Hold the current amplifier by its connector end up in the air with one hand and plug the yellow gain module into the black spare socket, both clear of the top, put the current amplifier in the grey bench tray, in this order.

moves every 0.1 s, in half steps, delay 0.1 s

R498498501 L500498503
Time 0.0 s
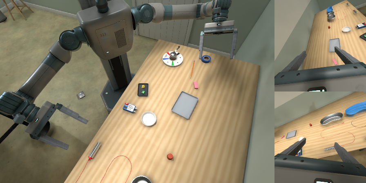C557 R422650295569568474435541436128e325661350 L589643384487559421410526534128e602651507

R498496501 L500496503
R500488503e502490499 L500488503e500490497
R500474503e502478499 L498474501e500478497
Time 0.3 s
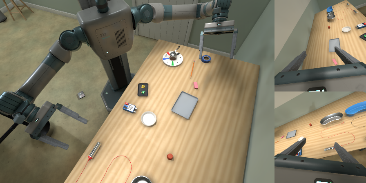C557 R422650295569568474435541436128e325661350 L589643384487559421410526534128e602651507

R500460503e502462499 L498460501e500462497
R498448501e503452497 L497448503e500452497
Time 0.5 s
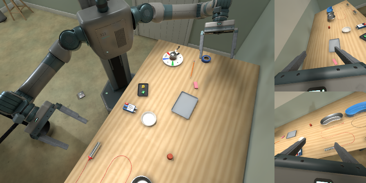C557 R422649295569568474435541436128e325659350 L589641384487559421410526534128e602649507

R498436501e505442496 L498436504e502442496
R498428501e505436493 L500428503e502436493
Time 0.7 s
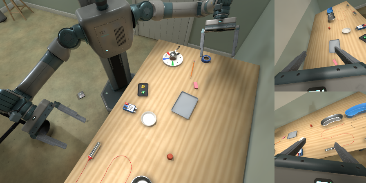C557 R422644295569568474435541436128e325653349 L589636384487559421410526534128e602643507

R498430501e503438495 L500430503e503436495
R498438501e503444497 L498438501e502444496
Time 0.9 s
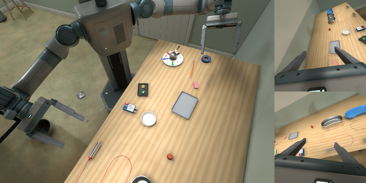C557 R422639295569568474435541436128e325651349 L589632384487559421410526534128e602641507

R498442501e502446499 L498442501e500446497
R500442503e502446499 L498442501e500446497
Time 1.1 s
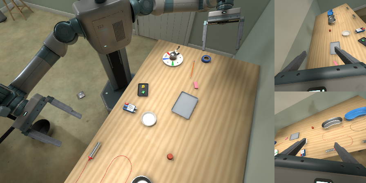C557 R422634295569568474435541436128e325646349 L589627384487559421410526534128e602636507

R500444503e502446499 L500444503e500446497
R500446503e502448499 L500446503e499448498
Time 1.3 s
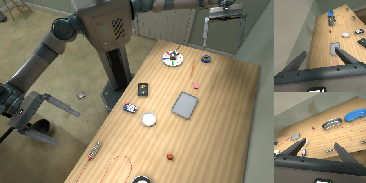C557 R422630295569568474435541436128e325641349 L589623384487559421410526534128e602631506

R498444501e502448499 L500444503e500448497
R498446501e502448499 L498446501e500448497
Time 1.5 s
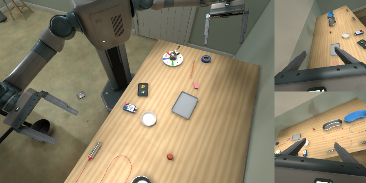C557 R422625295569568474435541436128e325637349 L589618384487559421410526534128e602627507

R498444501e503448497 L498444501e500448497
R497444503e502448499 L498444504e500448497
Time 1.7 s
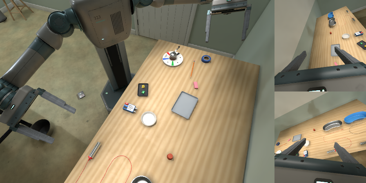C557 R422621295569568474435541436128e325633349 L589614384487559421410526534128e602623507

R497444503e503448497 L498444504e500448497
R500448503e502450499 L498448504e500450497
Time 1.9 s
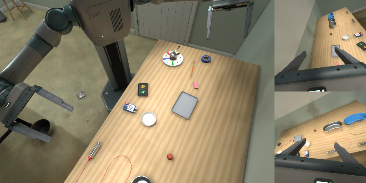C557 R422617295569568474435541436128e325629349 L589610383487559421410526534128e602618507

R500448503e503450497 L500448503e500450497
R500448503e503450497 L498448501e500452497
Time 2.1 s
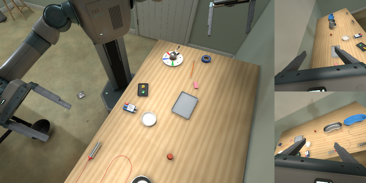C557 R422613295569568474435541436128e325624349 L589605384487559421410526534128e602614507

R498448501e502450499 L498448501e500452497
R498448501e503450500 L498448501e500452497
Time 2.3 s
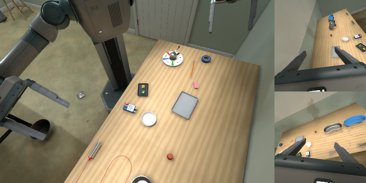C557 R422609295569568474435541436128e325620349 L589602384487559421410526534128e602610507

R498452501e500452503 L500452503e497452500
R498462501e501460504 L500462503e498460501
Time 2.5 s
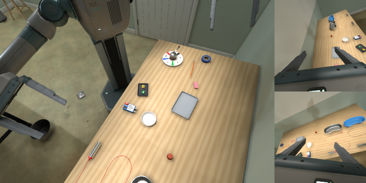C557 R422605295569568474435541436128e325616349 L589598383487559421410526534128e602606507

R498476504e500474503 L498476504
hold
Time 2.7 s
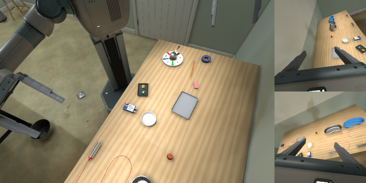C557 R422601295569568474435541436128e325613349 L589594384487559421410526534128e602602507

hold
R498496501
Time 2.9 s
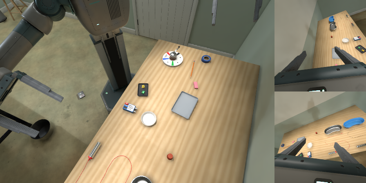C557 R422600295569568474435541436128e325611350 L589593384487559421410526534128e602601507

hold
hold
R505504512498498501500 L489504499500504500500
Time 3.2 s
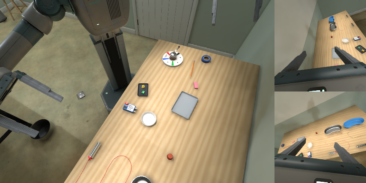C557 R422600295569568474435541436128e325611350 L589593384487559421410526534128e602601507

R512514521498494501491 L476514493502508499494
R526530538495490504500 L456532484503516497500
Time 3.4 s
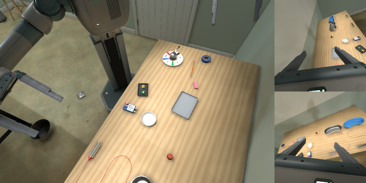C557 R422600295569568474435541436128e325611350 L588593384487559421410526535128e602601507

R540544555494484505484 L438546475506524498495
R552560573494480508500 L417564468507532496500
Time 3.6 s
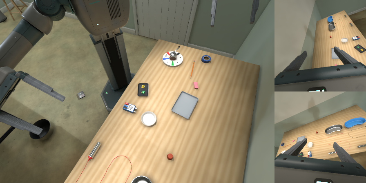C557 R424602298569568475436540434119e325612350 L586595382484560422411526538122e602602505

R563570586492476509491 L403574461509536495494
R566578593492474509500 L392582457511540494500
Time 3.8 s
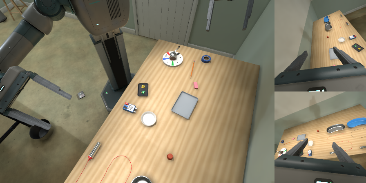C557 R429608304568570478440537429101e326616351 L578601379477562425416526548111e602608498

R570582595492472509491 L389586456511542494495
R575584594492470509500 L386586456511544494500
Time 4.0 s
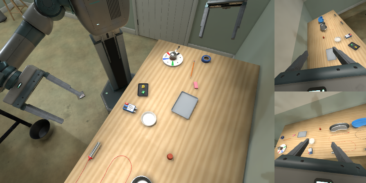C557 R433613310568571480443534425101e326617351 L572606376472564429420526555111e602610494

R576586590490470510491 L388586458509544495494
R580588585490470510500 L388586458510542497500
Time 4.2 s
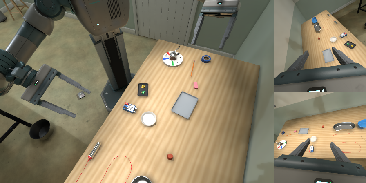C557 R439620317567572484448531420092e329621351 L563614373465567434428526564106e602615486

R583588579490470510491 L389586459512542495495
R586588574490470510500 L389586459511542494500
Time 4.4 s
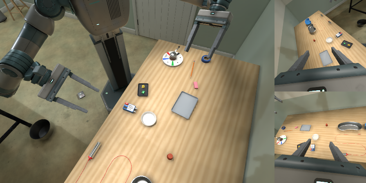C557 R445627323566574487454527415083e333625350 L555621369458569441436524573100e600620478

R586588574490470510491 L389586459511542494494
R586586577490470510500 L390586458511542494500
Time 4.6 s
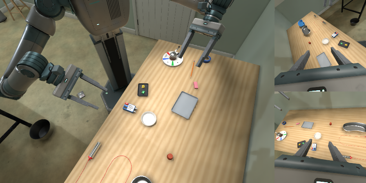C557 R452634329565575491460523411074e339630349 L546628365453571448446523581095e597624470

R587582581489472509491 L392586459509542495494
R584580586489472509500 L392586459509544495500
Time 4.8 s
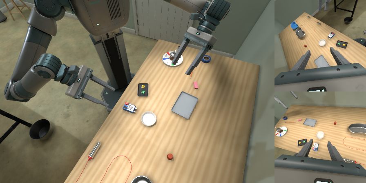C557 R459641335563577494467520408065e346635348 L537635362448574456456521587089e594628461

R580578592489474509491 L393586461511542494495
R574576597492474509500 L393584461511542494500
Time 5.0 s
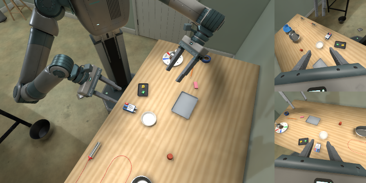C557 R466648341562579496474516405056e353640347 L529642358444575465467519592083e590632453

R571574602492474509491 L393584461511542494494
R565574607492474509500 L395586460511542494500
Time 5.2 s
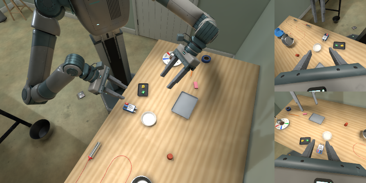C557 R473654348560580498480513403047e360645348 L520649355442577474478516596078e585635444

R559572612492474509496 L395586460511542494500e415526394
R548572616492476509500 L395586460511542494500e411522395
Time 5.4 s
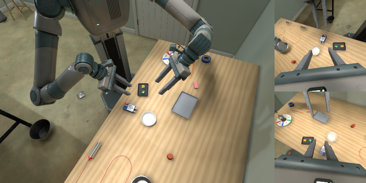C557 R478661357558582501487511401038e367650349 L512656352440578483490513599072e580637436

R542572618492476509500 L396584461511542494500e405516397
R536574613491476508500 L402584466508542494500
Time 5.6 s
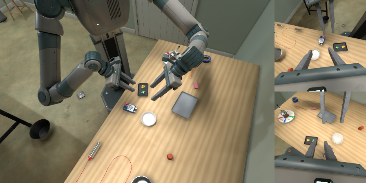C557 R482667365555583503493508401034e374654351 L504663348440580493502510599072e573639427

R532576603491476508500 L409586474508542494497
R530578584492476509500 L419586486508540494497
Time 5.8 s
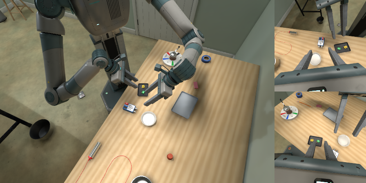C557 R486673374553585504500505400034e379658355 L496670345441580502514507599072e566640419

R531578563492476509500 L432582496508538494500
R526570541494480508500 L450570505506532495500
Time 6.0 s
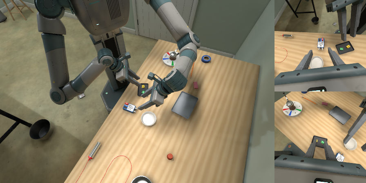C557 R488679382551586506506503400034e383662358 L489677343442581511526505597069e558640413

R522558523495484507500 L465556511505524496500
R516540513497490503500 L480536511503516497500
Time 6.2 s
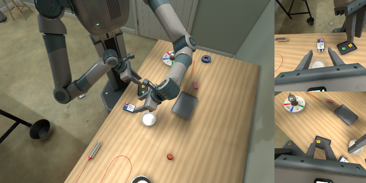C557 R490685386548587507512501401034e385663360 L484683343445581519535502594069e553641409

R509522508498494501500 L489520509
hold
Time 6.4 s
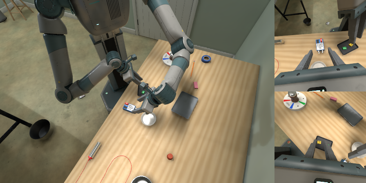C557 R492689387547588508516500401034e386664361 L482687344447582523540501592069e550641407

R501502502 L498504504
hold
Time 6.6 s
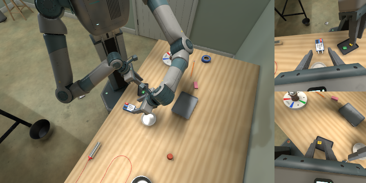C557 R492690387546588508517500401034e386664361 L481688345447582524542500591069e550641407

hold
hold
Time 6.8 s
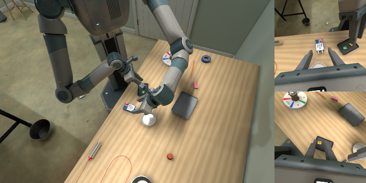C557 R493690387546588508517500401034e386664361 L481688345447582524542500591069e549641407

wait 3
R498496504 L500496503
hold
L498496504
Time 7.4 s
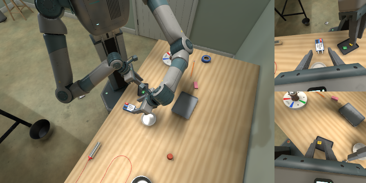C557 R492690387546588508517500401034e386664361 L481688345447582524542500591069e550641407

R500498503
hold
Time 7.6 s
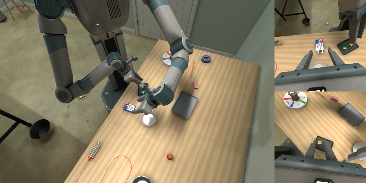C557 R492690387546588508517500401034e386664361 L481688345447582524542500591069e550641407

L500498503
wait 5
R503510503500500500492
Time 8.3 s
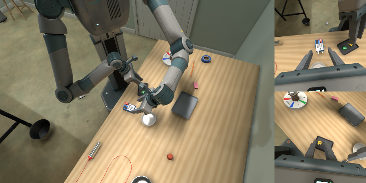C557 R492690387546588508517500401034e386664361 L481688345447582524542500591069e550641407

R505520503 L498500501
R510532502 L493508504
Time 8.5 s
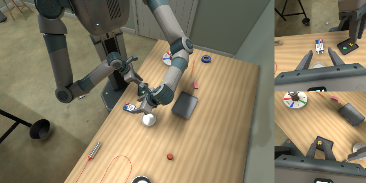C557 R493691387546588508517500401026e386664361 L481688345447582524542500591069e550641407

R513538503 L484520506502500499500
R514538504 L476532509
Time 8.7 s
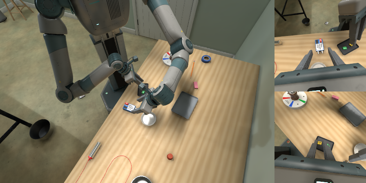C557 R493693387546588508517500401026e386665362 L481689345447582524542500591069e549642407

R514534504 L474538509
R513526503 L472540510
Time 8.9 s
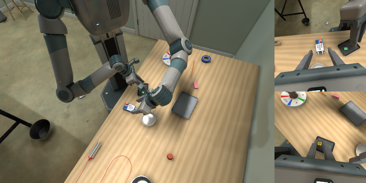C557 R494696387546588508517500401026e386666363 L479691345448582524542500591069e548643407

R510518502 L473538512
R507512502 L475536513
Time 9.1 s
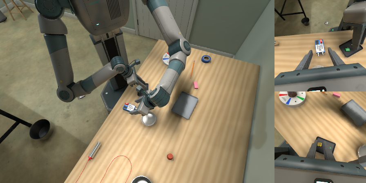C557 R495699387546588508517500401026e386667364 L477694346448582525542499591069e547644407

R506508501 L479530512
R504506499 L482524510
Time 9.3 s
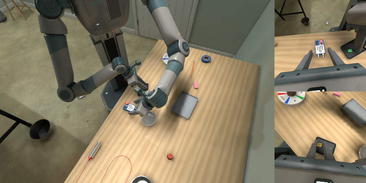C557 R496700387546588508517500401026e386667365 L475697347448582525542499591069e545646408

R504506499 L487518506
L491512505
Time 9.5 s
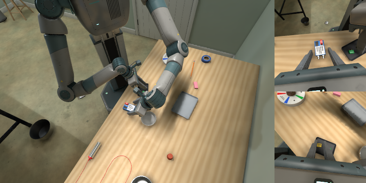C557 R497701387546588508517500401026e387667365 L474700347448582524542499591069e544647408

hold
hold
